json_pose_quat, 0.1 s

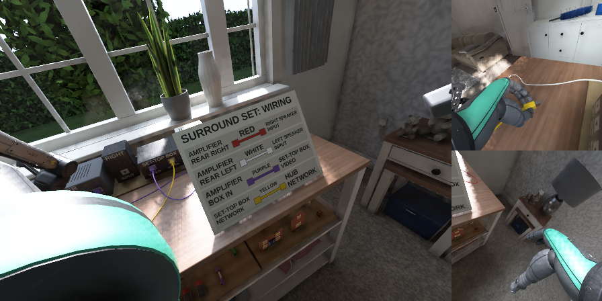R 535 -40 198, 0 0 -100, 100 0 0, 96, tips 15 -12 123, 21 106 124, 4 106 125, -13 107 122, -28 104 102. L -69 710 77, -28 31 -91, 85 52 -8, 10, tips 16 -36 123, 23 -61 124, 6 -61 124, -10 -42 56, -22 -42 51. Base. Head 46 25. Camera 166 67 464, 52 65 -55, 70 -70 -16
{"right": {"position": [0.535, -0.040, 0.198], "rotation": [0.001, -0.708, -0.706, -0.002], "gripper": 0.096, "thumb": [0.015, -0.012, 0.123], "index": [0.021, 0.106, 0.124], "middle": [0.004, 0.106, 0.125], "ring": [-0.013, 0.107, 0.122], "little": [-0.028, 0.104, 0.102]}, "left": {"position": [-0.069, 0.710, 0.077], "rotation": [0.205, -0.484, -0.848, -0.068], "gripper": 0.010, "thumb": [0.016, -0.036, 0.123], "index": [0.023, -0.061, 0.124], "middle": [0.006, -0.061, 0.124], "ring": [-0.010, -0.042, 0.056], "little": [-0.022, -0.042, 0.051]}, "base": [0.000, 0.000, 0.000], "head": [0.802, 0.432]}

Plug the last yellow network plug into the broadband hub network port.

{"left": {"position": [-0.062, 0.708, 0.080], "rotation": [0.194, -0.487, -0.848, -0.075], "gripper": 0.000, "thumb": [0.017, -0.043, 0.121], "index": [0.023, -0.058, 0.123], "middle": [0.006, -0.059, 0.123], "ring": [-0.011, -0.042, 0.057], "little": [-0.021, -0.041, 0.052]}}
